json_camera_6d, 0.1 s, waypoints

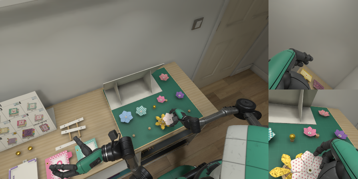R 235 189 996, -37 50 79, 11 -82 57, 51, tips 15 1 124, 15 90 125, 7 44 71, -10 41 63, -21 39 57. L -248 228 560, -91 -22 35, 41 -64 65, 96, tips 15 12 123, 21 -106 124, 4 -106 125, -13 -107 122, -28 -104 102. Base. Camera 1829, -2 -59 -81
{"right": {"position": [0.235, 0.189, 0.996], "rotation": [-0.924, -0.293, -0.245, 0.109, -0.817, 0.566], "gripper": 0.051, "thumb": [0.015, 0.001, 0.124], "index": [0.015, 0.090, 0.125], "middle": [0.007, 0.044, 0.071], "ring": [-0.010, 0.041, 0.063], "little": [-0.021, 0.039, 0.057]}, "left": {"position": [-0.248, 0.228, 0.560], "rotation": [-0.085, -0.739, -0.668, 0.405, -0.639, 0.654], "gripper": 0.096, "thumb": [0.015, 0.012, 0.123], "index": [0.021, -0.106, 0.124], "middle": [0.004, -0.106, 0.125], "ring": [-0.013, -0.107, 0.122], "little": [-0.028, -0.104, 0.102]}, "base": [0.000, 0.000, 0.000]}

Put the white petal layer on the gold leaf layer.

{"right": {"position": [0.195, 0.191, 1.004], "rotation": [-0.919, -0.298, -0.257, 0.106, -0.816, 0.568], "gripper": 0.047, "thumb": [0.015, 0.004, 0.125], "index": [0.015, 0.088, 0.125], "middle": [0.007, 0.044, 0.071], "ring": [-0.010, 0.041, 0.062], "little": [-0.021, 0.039, 0.057]}, "left": {"position": [-0.249, 0.228, 0.560], "rotation": [-0.085, -0.739, -0.668, 0.406, -0.638, 0.654], "gripper": 0.096, "thumb": [0.015, 0.012, 0.123], "index": [0.021, -0.106, 0.124], "middle": [0.004, -0.106, 0.125], "ring": [-0.013, -0.107, 0.122], "little": [-0.028, -0.104, 0.102]}, "base": [0.000, 0.000, 0.000]}
